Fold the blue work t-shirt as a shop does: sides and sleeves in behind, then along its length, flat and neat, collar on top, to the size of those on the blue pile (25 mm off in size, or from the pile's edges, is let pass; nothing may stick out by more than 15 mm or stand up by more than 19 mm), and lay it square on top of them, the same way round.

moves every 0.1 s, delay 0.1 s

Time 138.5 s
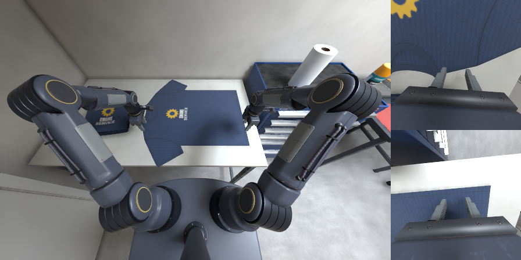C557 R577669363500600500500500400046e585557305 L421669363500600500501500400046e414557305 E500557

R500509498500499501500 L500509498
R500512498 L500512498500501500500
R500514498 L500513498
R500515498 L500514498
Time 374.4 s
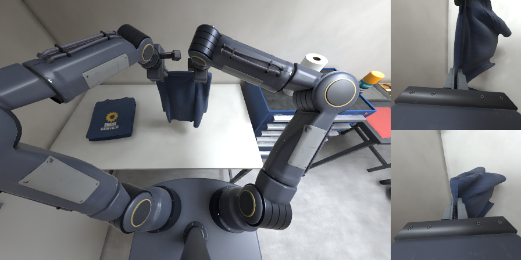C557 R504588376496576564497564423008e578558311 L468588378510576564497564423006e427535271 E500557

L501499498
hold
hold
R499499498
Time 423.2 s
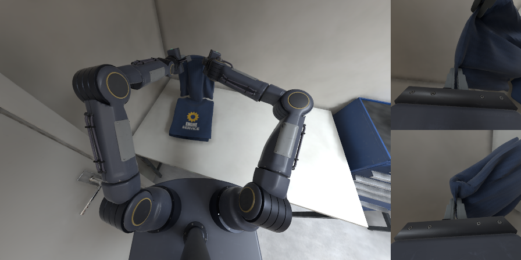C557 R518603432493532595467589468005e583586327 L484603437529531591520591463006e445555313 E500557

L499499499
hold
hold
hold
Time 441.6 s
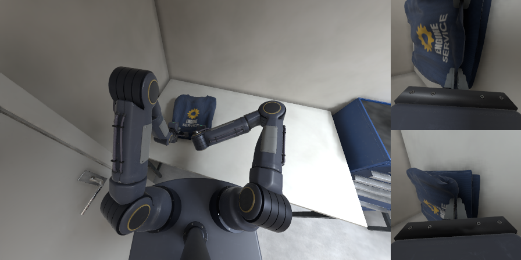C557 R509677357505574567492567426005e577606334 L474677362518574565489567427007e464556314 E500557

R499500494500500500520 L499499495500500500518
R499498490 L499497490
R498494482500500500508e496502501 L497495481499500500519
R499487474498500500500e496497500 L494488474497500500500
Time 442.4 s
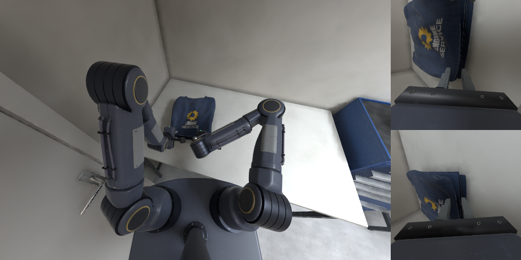C557 R509670344505577564492564423026e575603335 L471670349517576562489564424026e460548305 E500557

R507488493497501501503 L490485494497500501500
R509486492497500501500 L491483494497500501500
R510485492497500500500 L492482495496500500504
R511484493497500500500 L493482497496500500500
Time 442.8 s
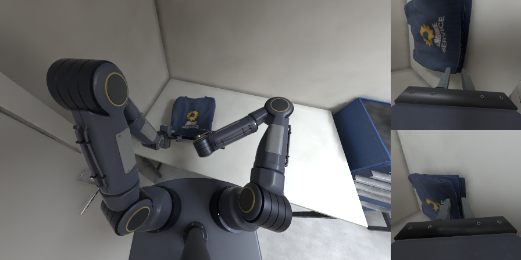C557 R512665341504579561491561421029e579599332 L467665346517579559488561421026e453541296 E500557

R512484494496500500500e520490489 L494482499496500501506
R513484495496499500500 L499482502496502503500
R515484497496498499504 L503481506497503505504
R517483501496497498500 L506480513498505507500
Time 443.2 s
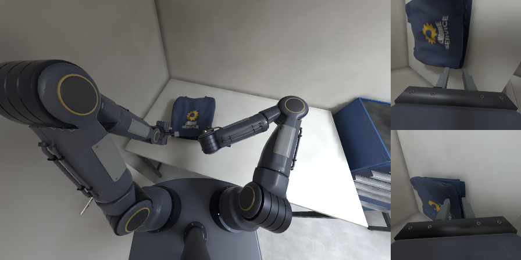C557 R517659339504583556491556418029e587594328 L465657346516583554487556418032e446536286 E500557

R520483505496495497503 L508480519498505507503
R522482510496495496500e531489476 L511481527498505507500
R524482514496494496500e530492474 L513482531498505507500
R525483519495494496500e528494474 L514485533498506508500
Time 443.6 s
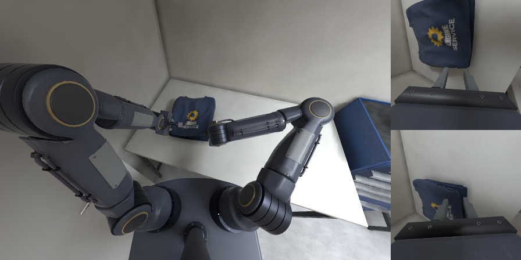C557 R525652341504586552499552414036e598588319 L468649354512586550476551418037e450535281 E500557

R526484522495494496505e525495475 L513488533499506508503
R525487522495494496500e520498479 L513493530500508508500
R523490522496493496500e515500484 L512497528501510507500
R520494521497491495500e511502489 L511499526503512506500
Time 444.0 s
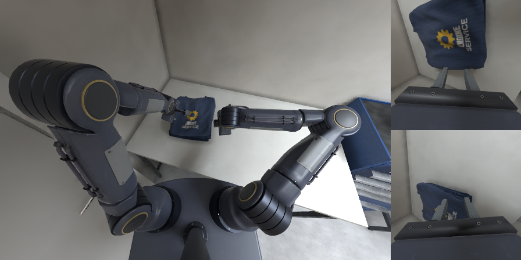C557 R535645350505589546509545411041e608586309 L473644368506588547463546419040e456537287 E500557

R518498520499489494503e508503492 L510500526504513506500
R518499520500488493500e507504493 L511500526504513506500
R517499520500488493500e506504495 L511500526503513506500
R517499520500488493500e505504496 L511501525504513506500
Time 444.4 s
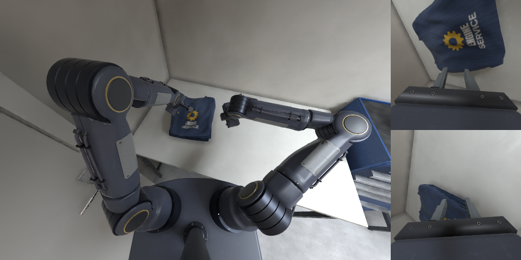C557 R543644359505590544526541412044e613587304 L478645379507587549445544430040e458541294 E500557

R516500520501487493503e505504496 L511501525504514506500
R515500520501486493500e504505497 L512501525504514507500
R513499520500487493500e503504499 L512501525504513507500
R512499520500487493500e501504501 L513502524504514506500
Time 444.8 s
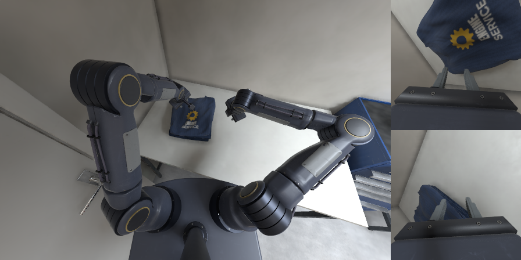C557 R550644367506589545545538419047e615588303 L483645390509585552428541444040e459546302 E500557

R511499520500487494503e500504502 L512502523503514506503
R509499519500487494500e499503503 L512502522504513506500
R507499519501488493500e498504505 L513502522504513506500
R506499518502488493500 L514503521504513507500
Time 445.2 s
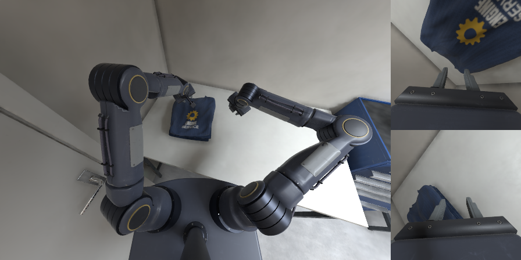C557 R555644376505589545563532429050e615590303 L489646401511583554415536462040e459551309 E500557

R505500518501488493500 L514504520505512507500
R505501517501488493500 L516506519505512506500
R504502517502489493503 L516507518505512506500
R504503516502490493500 L515509517505511506500
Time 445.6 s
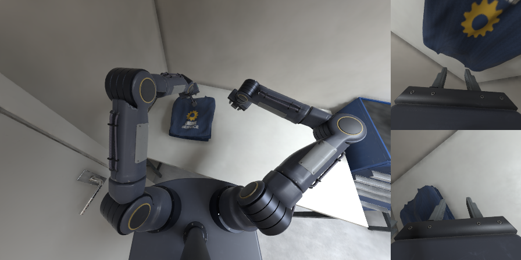C557 R558644384506588548577526442050e613591305 L495649410513581557406529480043e461558315 E500557

R503504515502489493500 L516510517505511506500
R504504514502490493500e498508506 L516510516504511506500
R503504513502490494500 L516510514504511506500
R502505513501491494500 L516511513504510505500
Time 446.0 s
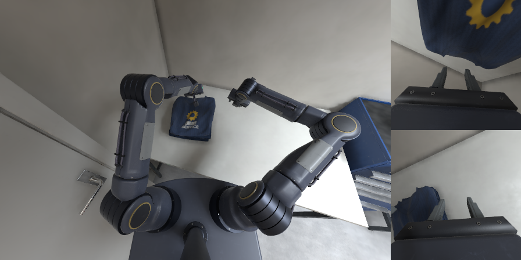C557 R560647391507586551587519455053e612592307 L502653417515579560402521497043e464566321 E500557

R502505512501491494500 L515512512504509505500
R503505511501491494500 L515511511504509504500
R503505510501492495500 L515511510504509504500
R502505509501492495500 L514510510504508504500
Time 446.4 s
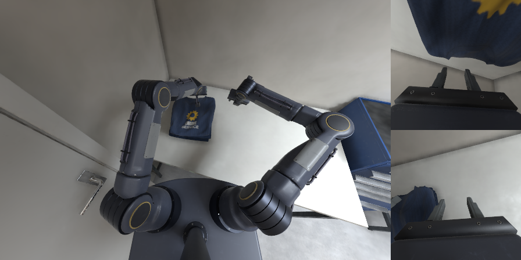C557 R561649397508585553594512468053e611594309 L509658423518577561402513512043e467574326 E500557

R501505508501493496503 L513510509503507504500
R501504507501493496500 L512510508503507504500
R501503507501494496500e499508504 L511509507502506503500
R501503506501495496500 L510508506502506503500
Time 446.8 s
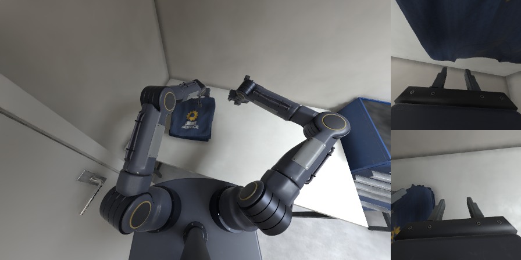C557 R562652401507583555597506478056e610596310 L515663427520575563403506523043e469582329 E500557

R501504506501495497500 L508507505502505503500
R500503505501496497500 L508507504502505503500
R500502503501497498500 L507505503502504502500
R499500501501498499500 L504502502
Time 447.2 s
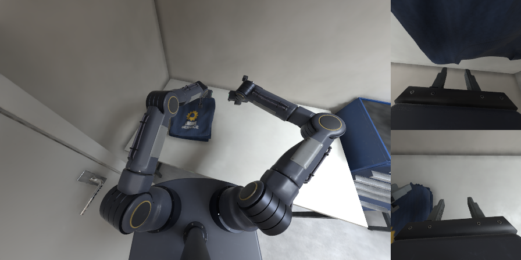C557 R563654403507583556599501485056e610598311 L519667430521575563405501531043e471589331 E500557

hold
hold
hold
hold
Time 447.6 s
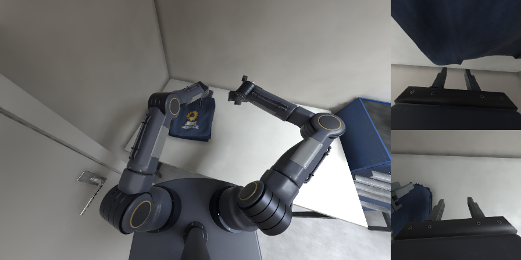C557 R563654404507582557599501487056e610598312 L520668431522574563405500532043e472590331 E500557

hold
hold
R498499499
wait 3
L498501501
L497503503
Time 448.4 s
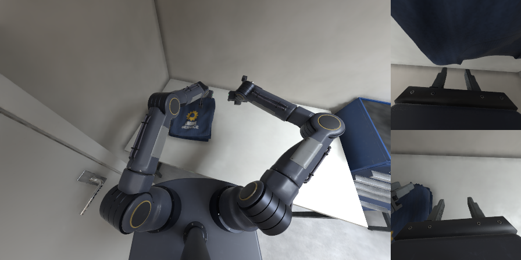C557 R563654404507582557599501487056e610598312 L520668431522574563405500532043e472590331 E500557

L497506505
L497507506500500500497
L497509507
L497510506
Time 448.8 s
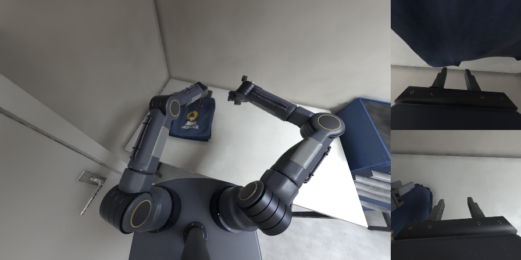C557 R563654404507582557599501487056e610598312 L519670433522575563405500532042e471595333 E500557

L497511506
L498511505
L500511503
L500510502
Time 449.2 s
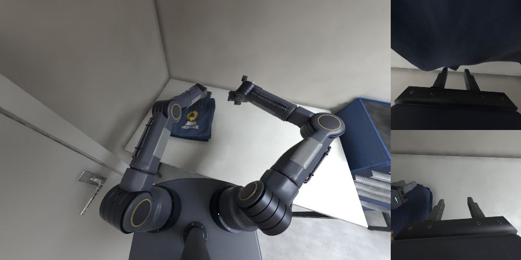C557 R563654404507582557599501487056e610598312 L519675436522575563405500532040e472602334 E500557

L500508501501500500497
L499505500501500500497
L499503499500500500497
hold
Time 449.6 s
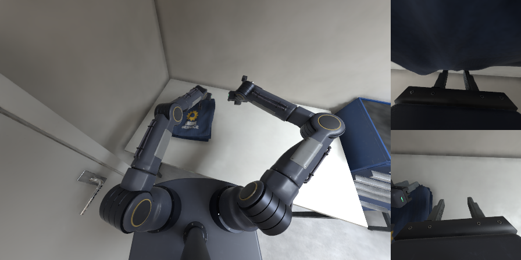C557 R563654404507582557599501487056e610598312 L519679437522574564405500532037e473606335 E500557

R499499500
L499500498500500500492
hold
hold
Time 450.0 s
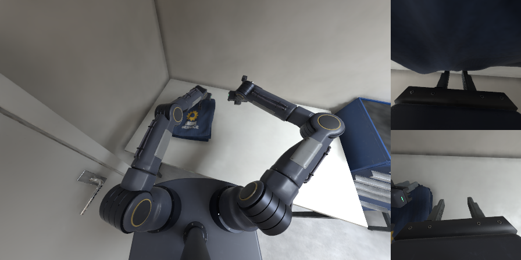C557 R563654404507582557599501487056e610598312 L519679437522574563405500532029e473607335 E500557

L499500498
hold
L499500498500500500490
hold
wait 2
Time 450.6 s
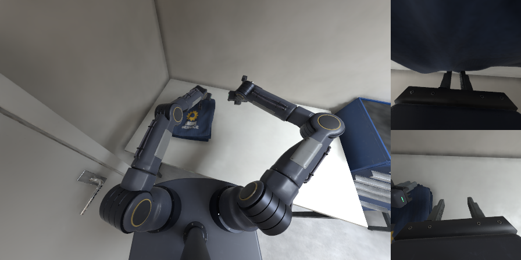C557 R563654404507582557599501487056e610598312 L519679437522574564405500532019e473607335 E500557

L499500498500501500491
hold
L498501498500500500500
hold
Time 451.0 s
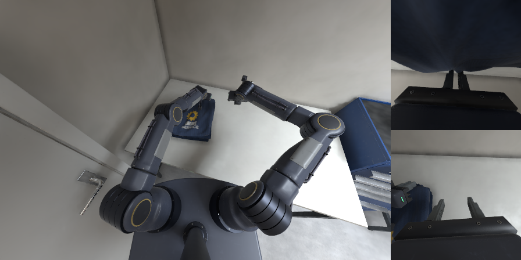C557 R563654404507582557599501487056e610598312 L519679437522574563406500533010e472607335 E500557

hold
L498500499500500500495
L498500499500500500495
hold
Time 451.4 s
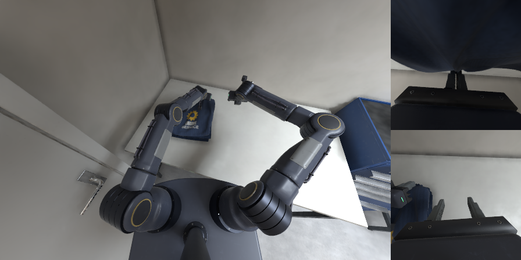C557 R563654404507582557599501487056e610598312 L519679437522574564406500533003e472607335 E500557

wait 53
R498499500 L498495496
R497499500 L497489494
R495500500 L497483493
R494500501 L496480491
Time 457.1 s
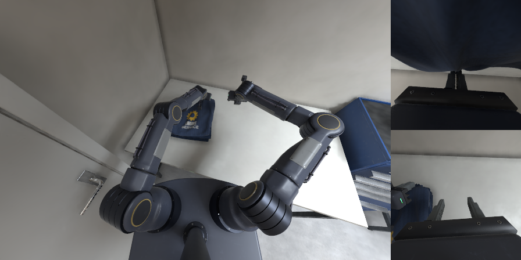C557 R562654404507582557599501487056e609598312 L519677436522574563406500533003e472604334 E500557

R493500502 L496478489
R493500502501500499500 L494476488
R492500502 L493475486500498499500
R492500502 L492473485500497498500
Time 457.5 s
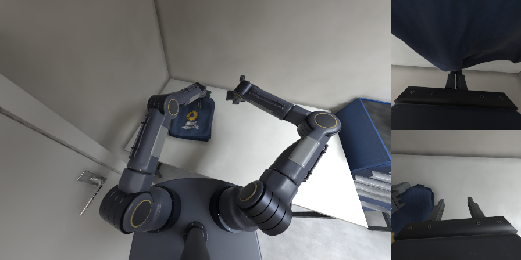C557 R560654405507582557599500487056e608598314 L517669433522574564406500533003e470592333 E500557

R492500503 L491472483500497497500
R490501503501499500500 L489470481500496497500e496465485
R489501503 L487469479499496497500e496465482
R490500503501500500500 L487468478500496497500e494465481
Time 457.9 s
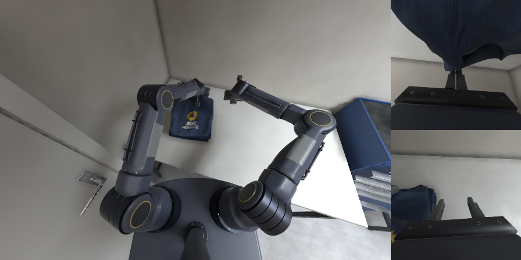C557 R557655407507581558599500487056e606599316 L514658426522573565404503528003e468577327 E500557

R490500504 L485469477500496497500e491467480
R489501504501500500500 L484470476500496497500
R490502503501500500500 L485471475499496497500
R490500504 L485471475500495497500
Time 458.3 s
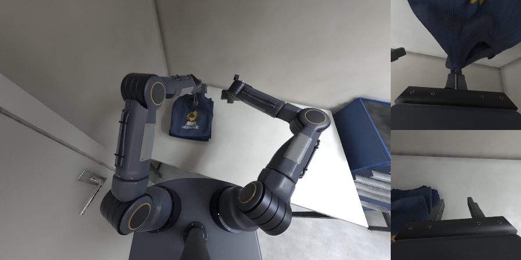C557 R553656409507581558599500487056e603600319 L508645417521572566403508523003e465562318 E500557

R490500504501500500500e493507507 L485473474499494496500
R490500504 L485474474499495496500
R490501503501500500500 L485475475499495496500
R490501503 L485477475499495496500
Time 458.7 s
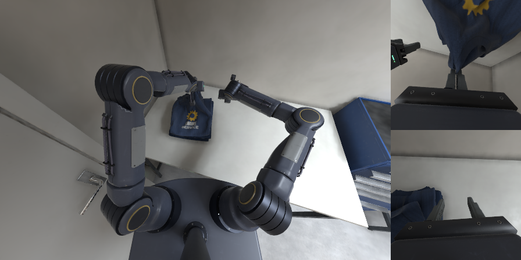C557 R549656411507580559599501487056e600601321 L502633407520571567402513515003e461550307 E500557

R491501503501500499500 L487478475499495496500
R491500503 L487480476499495496500
R492500502501500500500 L488483478499496497500
R493500502 L488484479500496497500
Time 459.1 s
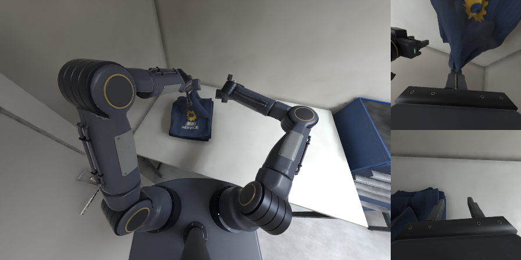C557 R546657413508580560599500487056e597602323 L497625397520571568402519508003e456542297 E500557

R494500502 L489486481500496498500
R494500501 L491488483499497498500
R496500501 L492490486499498498500
R497500501 L493492489500498498500
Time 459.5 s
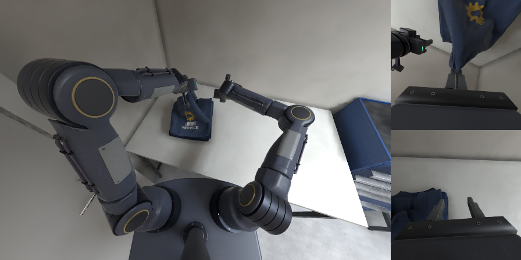C557 R543657414507579560599500487056e595602325 L493619390519571568403522503003e452537288 E500557

R498499500501500500500 L496495493
R498499499 L499498496
hold
hold
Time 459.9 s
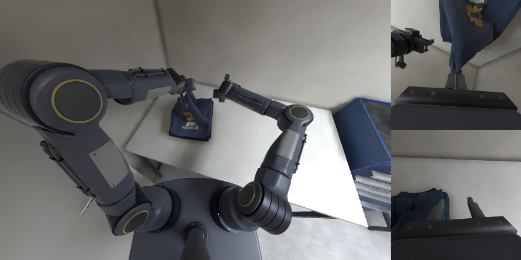C557 R542657414507579561599501487056e595602325 L491617387519570569403524502003e451536285 E500557

hold
hold
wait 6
R495500502
R490501504500500500497
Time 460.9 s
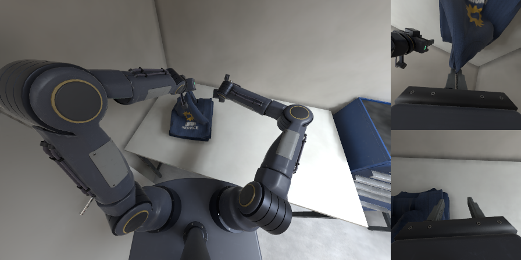C557 R542657414507579561599501487056e595602325 L491617387519570569403524502003e451536285 E500557

R485503507e486507509
R483504509e483510511
R481507510
R481509511500500500497
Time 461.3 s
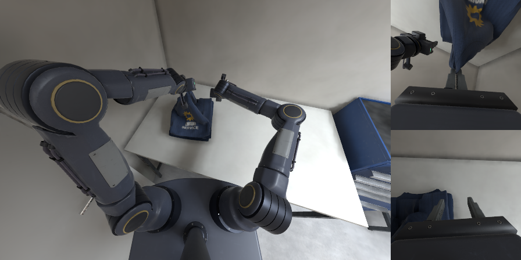C557 R537659418507579561599501487054e589605329 L491617387519570569403524502003e451536285 E500557

R480512511
R481512511
R483515511
R486516510501500500497e481516508
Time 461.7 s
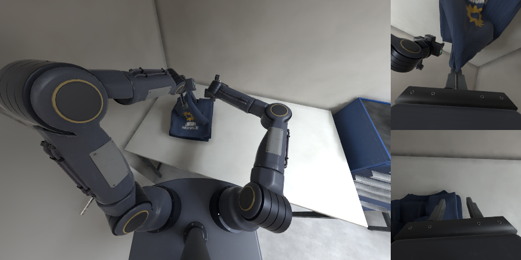C557 R529664423507579561599501487051e581608333 L491617387519570569403524502003e451536285 E500557

R489516509
R491516508
R494515506
R496515505
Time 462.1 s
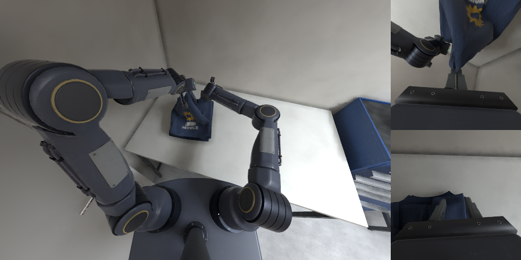C557 R524671427507579561599501487048e574613335 L491617387519570569403524502003e451536285 E500557

R497513504
R498510502
R499506500
hold
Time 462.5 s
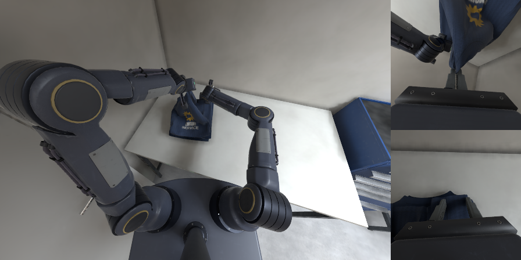C557 R523677429507579561599501487048e571616336 L491617387519570569403524502003e451536285 E500557

hold
hold
hold
R500501499499500499493
hold
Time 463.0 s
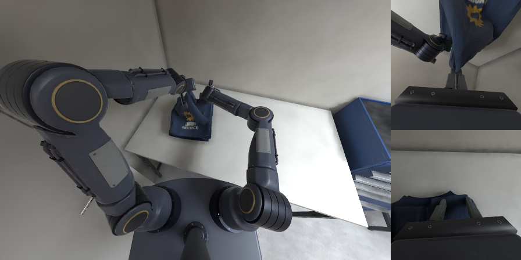C557 R523677429507579561599501487048e571617336 L491617387519570569403524502003e451536285 E500557

R500501499500500500493
hold
hold
hold
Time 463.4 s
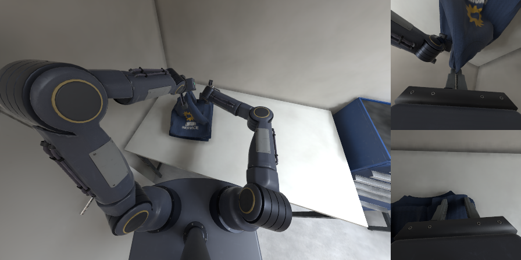C557 R523677429507579561599501488042e571616336 L491617387519570569403524502003e451536285 E500557

R501501499499500499492
hold
R501501499500501500500
hold
R502501499500500500493
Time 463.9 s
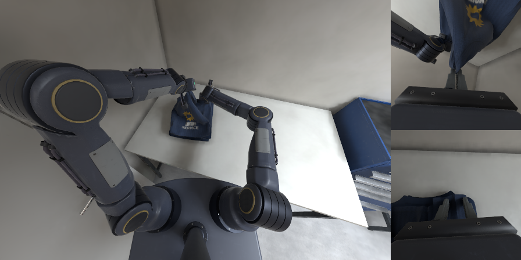C557 R523677429507579561599501487034e570616336 L491617387519570569403524502003e451536285 E500557

hold
hold
hold
R501501498500501499492
